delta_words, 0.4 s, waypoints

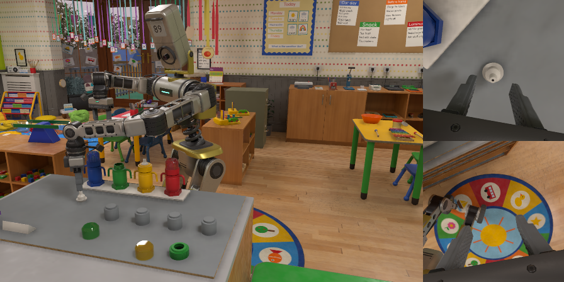R -518 349 1558, 0 100 0, -92 0 40, 65. L -493 497 1164, -1 100 0, 32 0 -95, 50. Base. Camera 571, 0 27 96, 100 0 0

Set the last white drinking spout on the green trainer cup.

R right 0 L down 42 away 2 tipaway 0 close 1 B500500500
